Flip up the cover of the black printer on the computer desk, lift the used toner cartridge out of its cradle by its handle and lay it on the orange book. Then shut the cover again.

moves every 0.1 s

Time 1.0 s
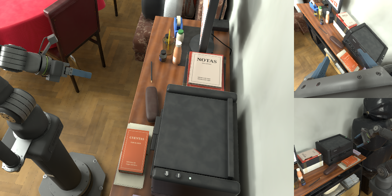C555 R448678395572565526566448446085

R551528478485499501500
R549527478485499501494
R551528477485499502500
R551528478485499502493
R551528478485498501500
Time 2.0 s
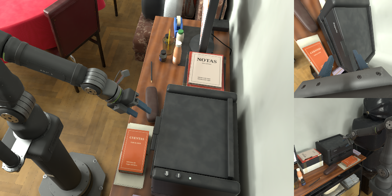C555 R500707373566575493573434483062

R526513488492500501500
R517509491495500500500
R507503496
R502501498499500500497
R500500499499500500497
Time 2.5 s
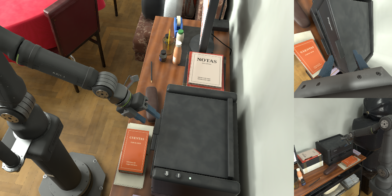C555 R506710370566574488573433487062

hold
hold
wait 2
R506507500
R512514499
R517520498
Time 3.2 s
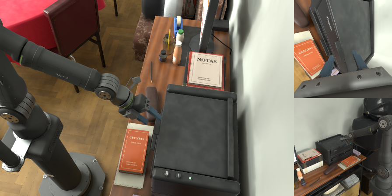C555 R509713369566574488573433487059

R518521497
R519521497
R518517498
R512505499
R505492499
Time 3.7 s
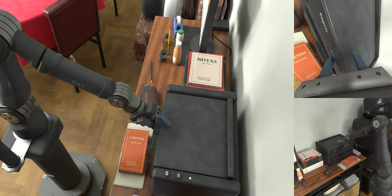C555 R518721368566574488573433487059

R501485500
R501483500500500500497
R503476500500500499500
R504472499500500498490
R504470499
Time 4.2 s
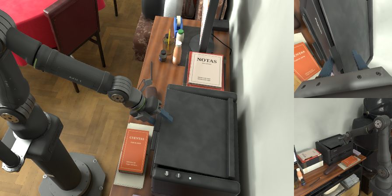C555 R518712368566574488573433487059

R506463499500500498483
R511459498499500498500
R515456498499500498495
R519454497500500498500
R524453497500500498500
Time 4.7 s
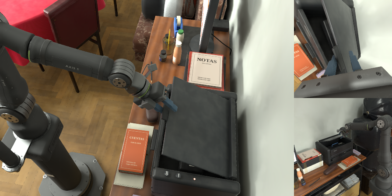C555 R524689367568572488571431487038

R528455496499500498500
R532457495499500498500
R535459494500499497500
R539462494
R541467493500500498500
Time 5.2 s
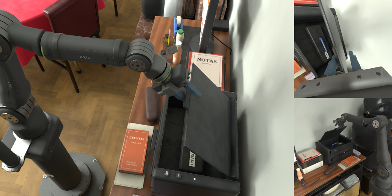C555 R541667364570570488569429488038

R542472493499500498500
R539478493499500497500
R537483494
R532488495500500498500
R528492495500500498500
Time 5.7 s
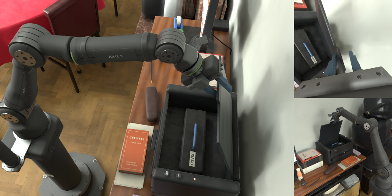C555 R561655360572568487567427488038

R523494496
R518496497
R511498498
hold
hold
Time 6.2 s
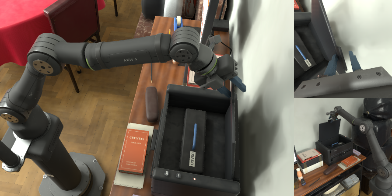C555 R569653359573567487566426488038

hold
R493493501
R484487503
R470490505
R461503507
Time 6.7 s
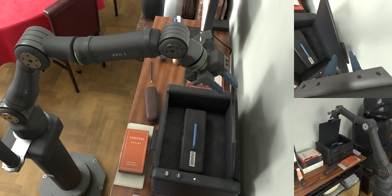C555 R559650361573567487566426488038

R459522507500500501500
R467543506500500503497
R479556503501500505500
R490563502501500506496
R497568501501500507500
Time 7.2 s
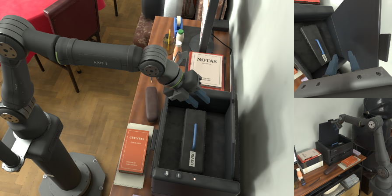C555 R547677363568572488571431488034

R497566501501500508500
R498566500502500508500
R497566501502500507497
R497561501501501507500
R497554501501501506500
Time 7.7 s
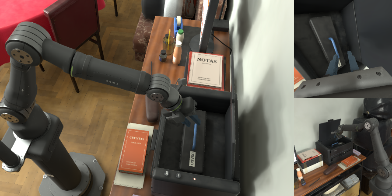C555 R546711363558581489580441485031

R498540500501500504500
R499525500500500503500
R500512500
hold
hold
hold
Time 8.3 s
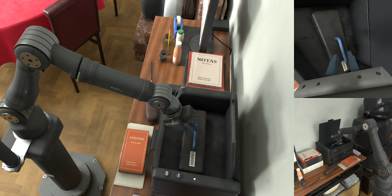C555 R545721363555583489582444485031

R503506500
R507512499
R510516498
R510516497
R509516498
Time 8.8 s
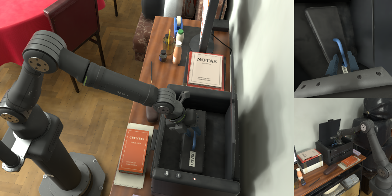C555 R549728362555583490582444485031

R508512498
R505507499500499500500
hold
R499500500
R499500500500500500469
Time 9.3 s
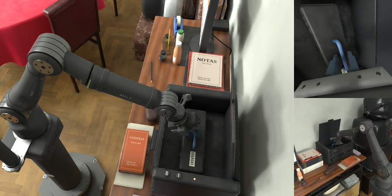C555 R551730362555583490582444486031

R500500500
hold
hold
hold
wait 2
R500500500500500500500
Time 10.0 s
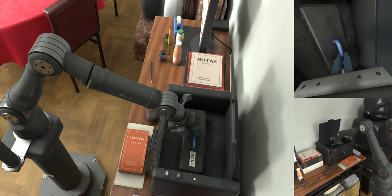C555 R551730362555583490582444485009

hold
hold
R500491500
R500480500
R500464500
R499454500
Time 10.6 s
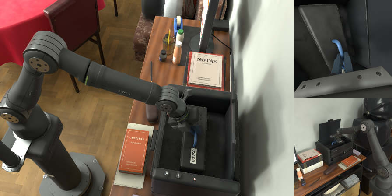C555 R551721362554583490582445485009

R498448500
R494450500
R480459500
R465468500
R452481500500499499500
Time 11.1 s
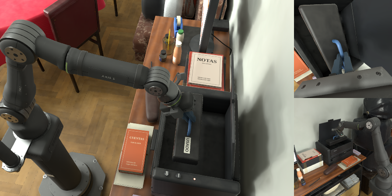C555 R540699362555583490582444486009

R446493501
R441498501500499500500
R441499501
R441499500500499501500
R443500500
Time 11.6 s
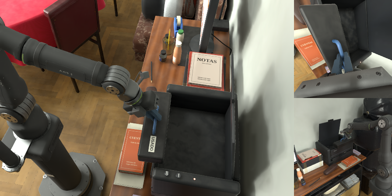C555 R509698363555583491582444487009

R445506500500499500500
R449514501500499500500
R465527500
R482539500
R493547500
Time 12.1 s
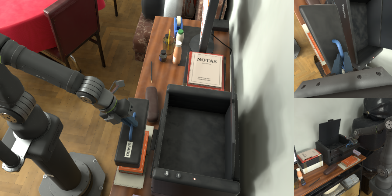C555 R490713363556583492582444488009

R497547500
R499547500
R500546500
R500546500
R499543500
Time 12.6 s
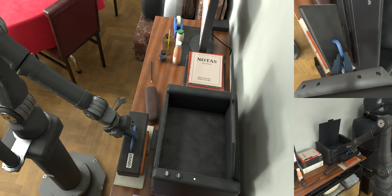C555 R490739363555583492582444488009

R499532500
R499521500
R499509500
hold
hold
hold
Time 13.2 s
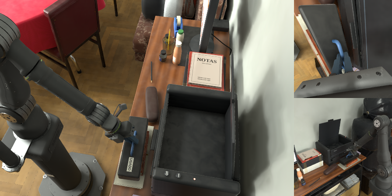C555 R490747363555583492582444488009

hold
R500500500
R500503500
R500504500
R499504500
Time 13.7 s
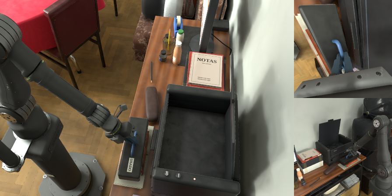C555 R490749363555583492582444488009

R499504500
R500499500500500500500
R499498500
hold
hold
R500499500
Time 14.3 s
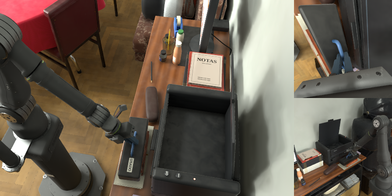C555 R490749363555583492582444488009

hold
R500499500500500500521
R500500500
hold
hold
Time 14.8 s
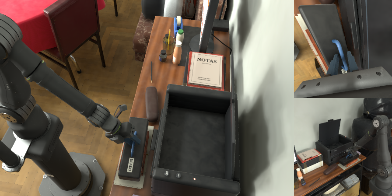C555 R490749363555583492582444488030

hold
hold
R494493500
R490484501500500500503
R493472502
R499463502500500499509
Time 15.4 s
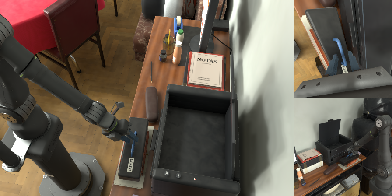C555 R487742364555583492582444488033

R506452502499500497500
R514446501499500497509
R519443501500500497500
R524442501500501496500
R528445501499501496500
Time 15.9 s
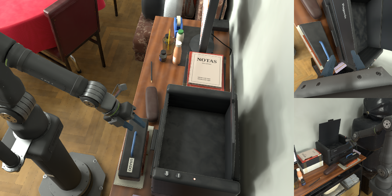C555 R495713364560579491578439488051

R533448500499500496500
R537452499500500496500
R542454498500501496503
R544456498499501497500
R544457498499500496500
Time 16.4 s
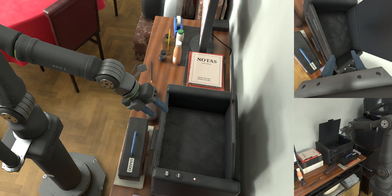C555 R515687364565575489574434488051

R544456498500500496500
R543457498500500496500
R545457498499501496500
R544457498499501496500
R545457498499500496500
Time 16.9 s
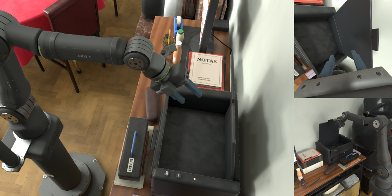C555 R540663362569571488570430488054

R543459498500500496500
R539470498500500496500
R535483497
R531499496499500498500
R526511496
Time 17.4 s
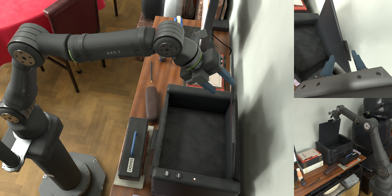C555 R560650361572568487567426489054

R521515497
R515513497
R508507498
hold
hold
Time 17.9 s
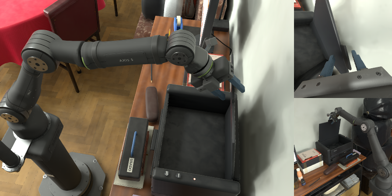C555 R567656359573567487566426489054

hold
R491504502500500500497
R482508503
R474510504
R468514505501500502493
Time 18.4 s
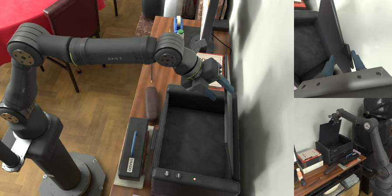C555 R558659361573567487566426489046

R461519507
R456523507500500502497
R455527507500500502500
R457531507
R460534507501500503500
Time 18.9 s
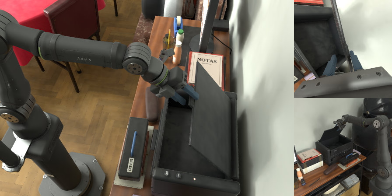C555 R535673365571569487568428488043

R462537507
R467541505500500502500
R469544505500500502500
R475546504500500503500
R479547504
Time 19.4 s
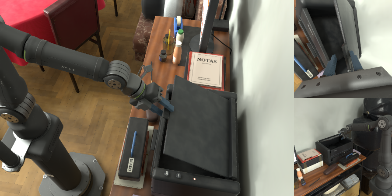C555 R519696368569572488571430488043

R486544503501500502500
R490540502501500502500
R495535500500500502500
R497531500
R499523500500500501500
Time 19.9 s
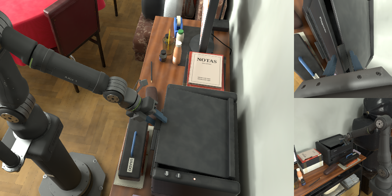C555 R515716368567573488572432488043

R500517500
R500513500
R500514500500500501500
R501514500
R501515500
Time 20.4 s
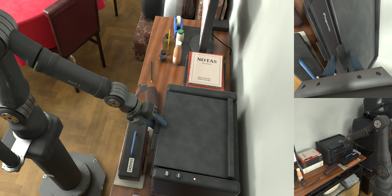C555 R515722368567573488572432488044

R502517500
R502518500
R502514500
R502514500
hold
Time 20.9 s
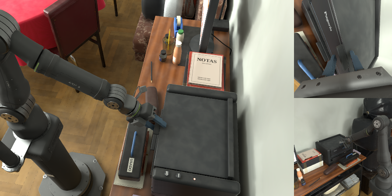C555 R515724368569571488570430488045

R502514500501500505497
hold
hold
R499507500
R495500501501500505513
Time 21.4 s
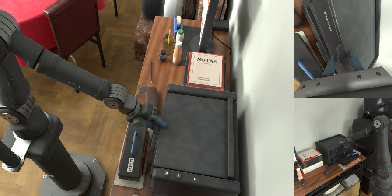C555 R515723368568572488571431488043

R488488502
R481476503500500503540
R476466504
R473464505500500501540
R473465504500500500536
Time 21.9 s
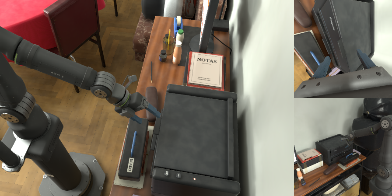C555 R503709371566574488573433487095

R476469504500500500525
R483478503
R489485502
R495493501
hold
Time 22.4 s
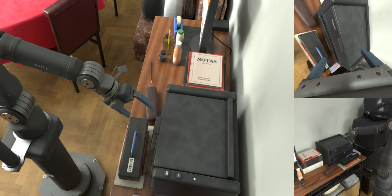C555 R496700372566574488573433487110

hold
hold
hold
hold
hold
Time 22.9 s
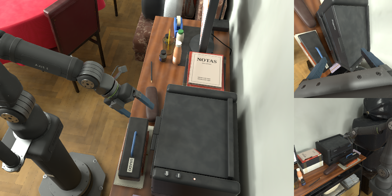C555 R496700372566574488573433487110

hold
hold
hold
hold
hold
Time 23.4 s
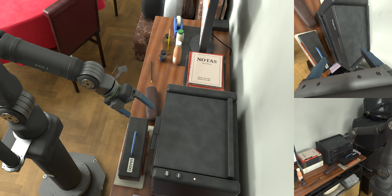C555 R496700372566574488573433487110

done
